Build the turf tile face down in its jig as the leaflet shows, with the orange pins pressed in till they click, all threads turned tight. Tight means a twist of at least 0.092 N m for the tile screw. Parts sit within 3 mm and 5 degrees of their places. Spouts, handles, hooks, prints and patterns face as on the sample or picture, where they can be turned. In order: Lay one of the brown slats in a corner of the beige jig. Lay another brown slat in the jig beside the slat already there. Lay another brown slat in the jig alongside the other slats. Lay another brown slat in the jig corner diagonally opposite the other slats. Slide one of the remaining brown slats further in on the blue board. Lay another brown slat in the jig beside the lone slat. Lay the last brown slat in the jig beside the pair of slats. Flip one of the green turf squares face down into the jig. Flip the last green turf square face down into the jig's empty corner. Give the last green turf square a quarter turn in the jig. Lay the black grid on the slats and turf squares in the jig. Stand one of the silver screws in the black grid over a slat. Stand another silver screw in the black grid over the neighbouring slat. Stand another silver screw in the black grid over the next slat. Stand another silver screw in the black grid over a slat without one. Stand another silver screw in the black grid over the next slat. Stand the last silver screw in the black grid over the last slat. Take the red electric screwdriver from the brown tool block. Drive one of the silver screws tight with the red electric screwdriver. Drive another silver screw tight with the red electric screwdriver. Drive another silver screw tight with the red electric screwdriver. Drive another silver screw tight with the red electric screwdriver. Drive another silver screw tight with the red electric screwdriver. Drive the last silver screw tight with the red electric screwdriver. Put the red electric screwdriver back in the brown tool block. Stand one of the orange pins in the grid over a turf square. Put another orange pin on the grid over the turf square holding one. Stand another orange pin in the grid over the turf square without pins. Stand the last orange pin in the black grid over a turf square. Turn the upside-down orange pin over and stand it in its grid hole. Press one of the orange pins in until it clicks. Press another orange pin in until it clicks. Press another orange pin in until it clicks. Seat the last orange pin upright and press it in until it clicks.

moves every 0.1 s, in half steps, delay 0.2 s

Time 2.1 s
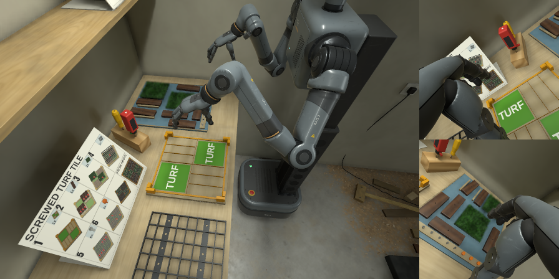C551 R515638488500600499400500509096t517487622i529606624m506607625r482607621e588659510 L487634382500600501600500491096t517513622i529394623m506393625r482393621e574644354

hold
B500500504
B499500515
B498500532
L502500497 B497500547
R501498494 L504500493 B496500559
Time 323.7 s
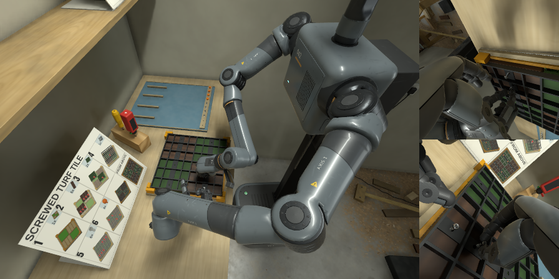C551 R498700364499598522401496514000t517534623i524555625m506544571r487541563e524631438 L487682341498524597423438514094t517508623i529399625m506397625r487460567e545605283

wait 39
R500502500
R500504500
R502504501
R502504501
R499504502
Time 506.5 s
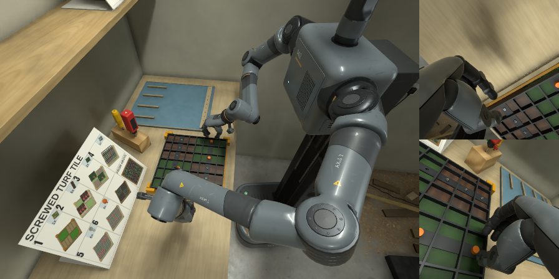C551 R504692413499600498407499537026t517526623i525568624m506568625r487540567e553640492 L480678330519554582497417556009t517474623i525440625m506456575r487460567e550594277

R478492506470514480500e514490520 L487506546488520528500t500498500i500502500m500500501r500500501
R478496506470514480500 L487506546488520528500t500495498i499507498m500500498r500500498
R477496508470514480500 L486506545490520529500t501491498i499510497m500500497r500500497
R477496508470514480500 L487506546490520529500t500499501i500497501m500501500r500500499
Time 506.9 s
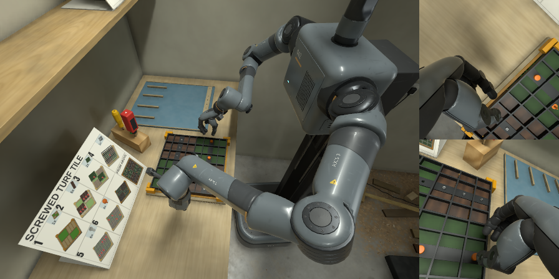C551 R500688413511597478412520543026t517526623i525568624m506568625r487540567e554637496 L477679340519565574523424561006t517470623i525439625m506456575r487460567e549595278

R477496508472512481500 L487506546490520529500t500502501m500500502r500500501
R477496508472512481500 L487506546488520528500m500500502
R478496506469514482500 L486506548491520527500
R480498507469514482500 L489506547491520527500
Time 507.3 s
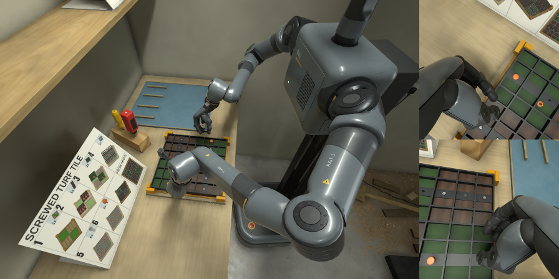C551 R496687414522587456421542545026t517526623i525568624m506568625r487540567e557636499 L474680349515574566548436560001t517466623i525441624m506457574r487460566e547597279

R480498507472514481500 L490506545490520529500
R480498507472512481500 L487506546490520529500e487522515
R478498506472512481500e501498503 L487508546490520529500e486522517
R478498506470514480500 L487506546490520529500
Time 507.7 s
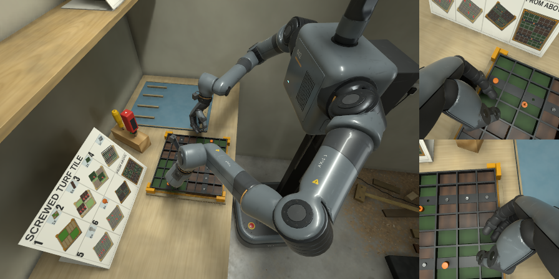C551 R491686415527571435433563541026t517526623i525568624m506568625r487540567e560636500 L471682360508581559569453555004t517468623i525439625m506456575r487460566e545602282

R478498506470514480500 L487510546488520528500
R481498505470514480500 L488518544488520528500
R481498505472512481500 L491530539492518526500
R482500503472512481500 L494544527494514518500
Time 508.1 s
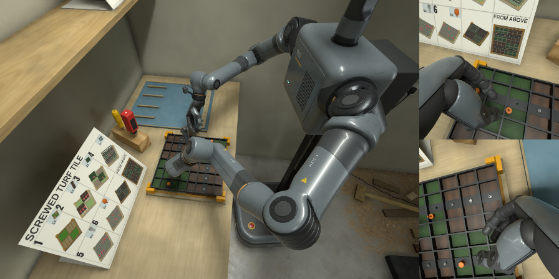C551 R486685415529550419448580531026t517526623i525568624m506568625r487540567e560637500 L468684369499586551585473546004t517468623i525439625m506456575r487460566e542608286

R482500503472514481500 L495548516497508510500
R482500503470514480500 L497544505500502504500
R481498505470514480500 L500530500
R480498502472512481500 Le499502502
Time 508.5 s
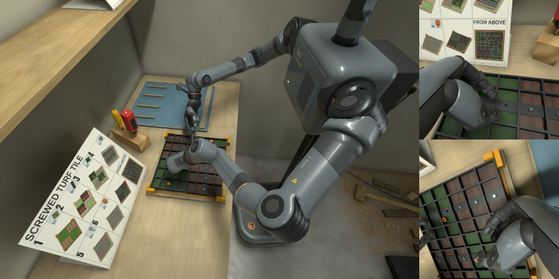C551 R482684416526527407463591516026t517526623i525568624m506568625r487540567e561639497 L466692376493588547592488537004t517468623i525439625m506456575r487460566e541617291

R482500503472512481500
R483500502470514480500
R482500503470514480500
R482498503472514481500
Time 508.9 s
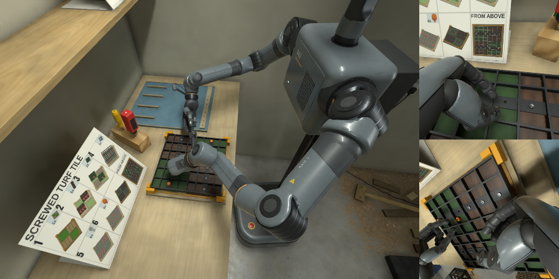C551 R478683416520506402476597501026t517526623i525568624m506568625r487540567e560642493 L466696376492587548592488538004t517468623i525439625m506456575r487460566e542619292

R483498502472514481500 L500500500
R484500500470512480500
R484500500472512484500
R488498500479510488500
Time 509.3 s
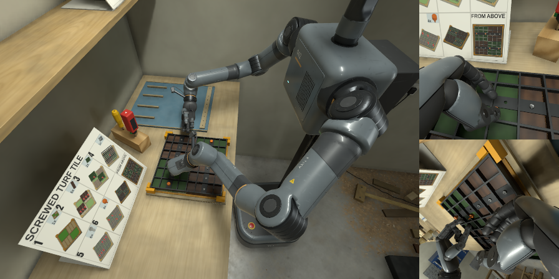C551 R473682416507479402491597478026t517526623i525568624m506568625r487540567e560646489 L466696376492587548592488538004t517468623i525439625m506456575r487460566e542619292

R493500500489506491500
hold
hold
hold
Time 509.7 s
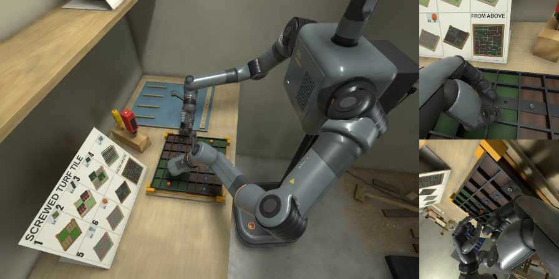C551 R470681417497464407499593464026t517526623i525568624m506568625r487540567e559648485 L466696376492587548592488538004t517468623i525439625m506456575r487460566e542619292

L500502500
L500506500
L500510500
L500512500
L500514500
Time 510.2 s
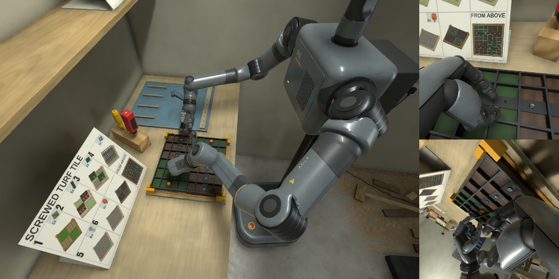C551 R470681417497464407499593464026t517526623i525568624m506568625r487540567e559648485 L466697376492587548592488538004t517468623i525439625m506456575r487460566e542619293

L500516500
L500514500
L500512500
L500510500
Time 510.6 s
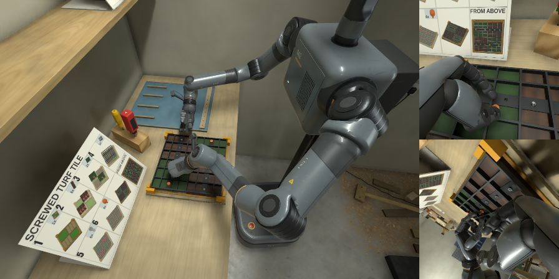C551 R470681417497464407499593464026t517526623i525568624m506568625r487540567e559648485 L466699376492587548592488538004t517468623i525439625m506456575r487460566e542621294

L500508500
hold
R500500500
L500506500t499501501
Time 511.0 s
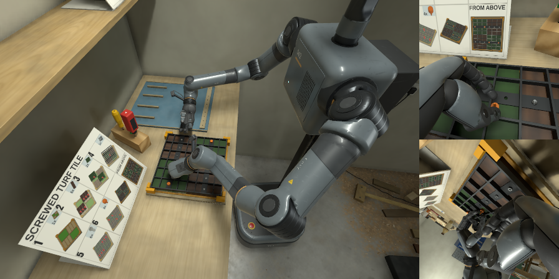C551 R470681417497464407499593464026t517526623i525568624m506568625r487540567e559648485 L466701376492587548592488538004t517468623i525439625m506456575r487460566e542622294

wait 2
L502504501t498501500
hold
L500502500501500503500t498501500
L500500500500500507500
L500498500499500513500
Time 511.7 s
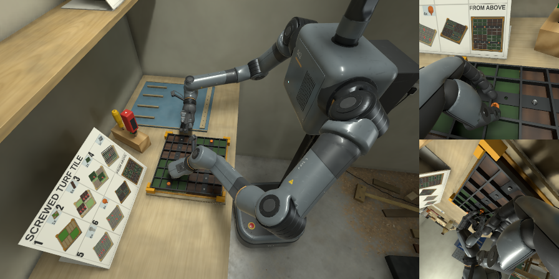C551 R470681417497464407499593464026t517526623i525568624m506568625r487540567e559648485 L466701376492587548592488538004t517468624i525439625m506456575r487460566e542622294

L502500501500500516500
L500504500502500513500
L500508500
hold
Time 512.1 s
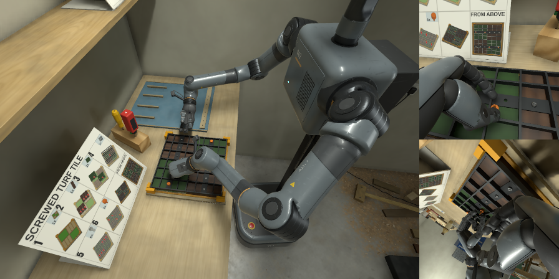C551 R470681417497464407499593464026t517526623i525568624m506568625r487540567e559648485 L465701376485586548593495537005t516469624i525439625m506456575r487460566e545625294

L499510502t500499500
hold
hold
L500508500
